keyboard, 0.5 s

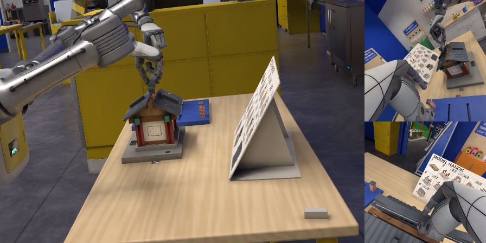R -129 315 1635, 0 97 24, 100 0 -3, 6, tips 16 34 134, 18 64 135, 7 49 68, -11 46 60. L -135 297 2024, 13 96 -24, -44 27 86, 28, tips 14 -20 134, 16 -82 135, 7 -47 80, -11 -43 71. Base. Camera 536, -3 27 96, 99 11 0

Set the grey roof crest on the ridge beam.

R> a6 f21 w28 e2 x6
